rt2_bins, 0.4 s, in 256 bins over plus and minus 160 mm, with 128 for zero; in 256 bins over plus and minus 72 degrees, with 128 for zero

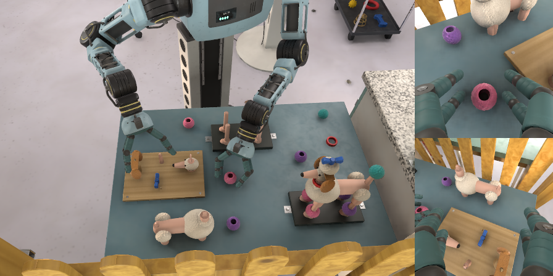R 401 -422 171, 72 0 -69, 0 -100 0, 112, tips 19 -66 131, 19 66 131, -19 66 131, -19 -66 131. L 492 -205 34, 43 -59 -68, -80 -60 1, 57, tips 19 37 131, 19 -37 131, -19 -37 131, -19 37 131. Base. Camera 916 -486 981, -51 25 -82, 43 90 0

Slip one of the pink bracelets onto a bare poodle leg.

0 128 128 128 128 128 128 0 128 128 128 128 128 128 128 128 128 128 128 128 128 128 128 128 128 128 156 128 125 128 128 131 129 128 131 129 128 125 129 128 128 128
